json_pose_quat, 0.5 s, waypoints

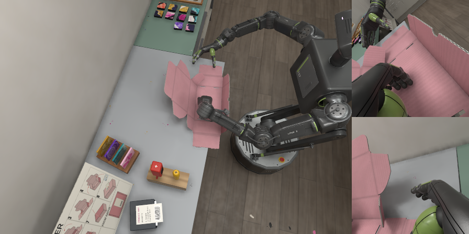R 559 -221 909, 22 85 -48, 97 -22 6, 96, tips 15 -14 122, 21 108 124, 4 108 125, -13 108 121, -28 104 102. L 558 58 867, 0 -1 -100, 17 99 -1, 66, tips 16 -3 124, 20 -83 125, 4 -85 125, -12 -89 121, -28 -91 109. Base. Camera 717 649 2025, 1 -43 -90, -100 1 -1
{"right": {"position": [0.559, -0.221, 0.909], "rotation": [0.297, -0.662, -0.550, -0.413], "gripper": 0.096, "thumb": [0.015, -0.014, 0.122], "index": [0.021, 0.108, 0.124], "middle": [0.004, 0.108, 0.125], "ring": [-0.013, 0.108, 0.121], "little": [-0.028, 0.104, 0.102]}, "left": {"position": [0.558, 0.058, 0.867], "rotation": [0.002, 0.084, 0.996, -0.003], "gripper": 0.066, "thumb": [0.016, -0.003, 0.124], "index": [0.020, -0.083, 0.125], "middle": [0.004, -0.085, 0.125], "ring": [-0.012, -0.089, 0.121], "little": [-0.028, -0.091, 0.109]}, "base": [0.000, 0.000, 0.000]}

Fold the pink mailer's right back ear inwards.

{"right": {"position": [0.564, -0.219, 0.908], "rotation": [0.263, -0.693, -0.579, -0.340], "gripper": 0.090, "thumb": [0.015, -0.005, 0.125], "index": [0.021, 0.101, 0.126], "middle": [0.004, 0.103, 0.126], "ring": [-0.013, 0.103, 0.122], "little": [-0.028, 0.100, 0.105]}, "left": {"position": [0.556, 0.058, 0.855], "rotation": [-0.002, 0.087, 0.996, 0.002], "gripper": 0.067, "thumb": [0.015, -0.007, 0.124], "index": [0.021, -0.087, 0.125], "middle": [0.004, -0.088, 0.125]}, "base": [0.000, 0.000, 0.001]}
